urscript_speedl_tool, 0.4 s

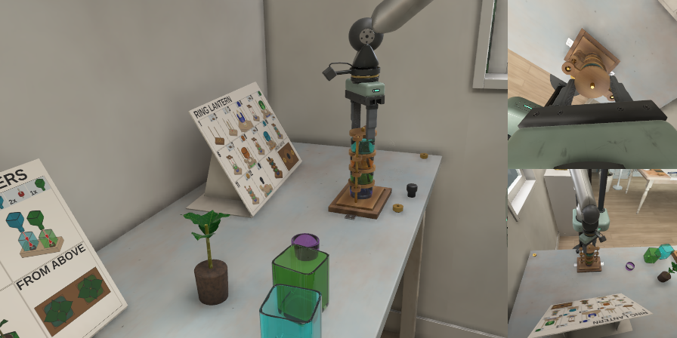R 250 297 1040, 0 100 0, -25 0 97, 64. Base. Camera 489, -2 34 94, 100 6 0

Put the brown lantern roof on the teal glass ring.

speedl(in_tool([0.000, 0.000, 0.027, 0.00, 0.00, 0.00]), a=5)
rq_move(118)
set_base([0.000, 0.000, 0.000])
